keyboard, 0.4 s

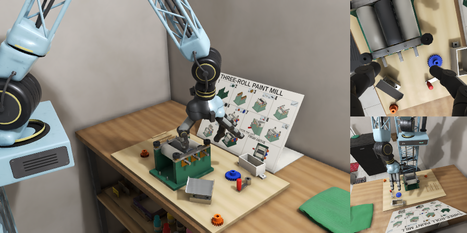R 62 539 1015, -4 97 22, 95 -3 30, 89, tips 0 -63 176, 30 125 157, 0 49 178, -30 121 160. Base. Camera 720, -2 41 91, 100 6 0

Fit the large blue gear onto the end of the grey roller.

> d42 f18 w7 i7 q25 j5 x30 thumb 0 10 0 middle 0 -14 0
